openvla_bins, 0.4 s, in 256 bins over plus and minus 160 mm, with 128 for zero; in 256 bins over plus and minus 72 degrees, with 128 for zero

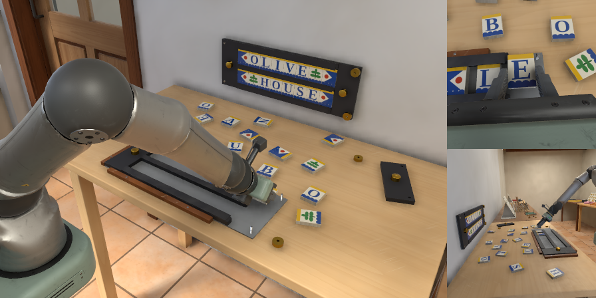R 95 105 975, 41 29 86, 81 31 -49, 44. Base. Camera 1512, 0 -85 -53

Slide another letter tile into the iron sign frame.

128 140 134 128 128 128 78 128 128 128
